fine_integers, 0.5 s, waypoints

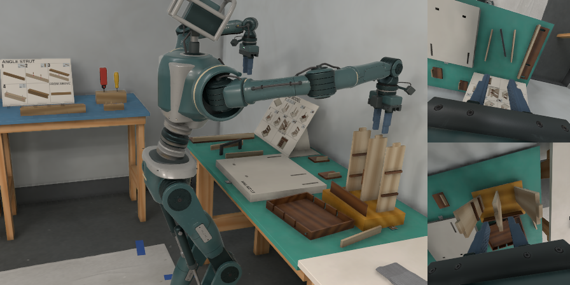R 581 -370 315, 0 0 -100, -1 -100 0, 37. L 399 330 394, 0 0 -100, 0 100 0, 36. Base. Camera -489 -1543 744, 35 88 -32, 93 -35 3
58142,-36976,31478,-31398,170,-40,3656,39930,32975,39387,-6,-31412,-75,3626,0,0,0

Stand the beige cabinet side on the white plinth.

58158,-36789,23589,-31472,125,32,3656,39935,32982,39377,12,-31404,-65,3626,10,2,-1
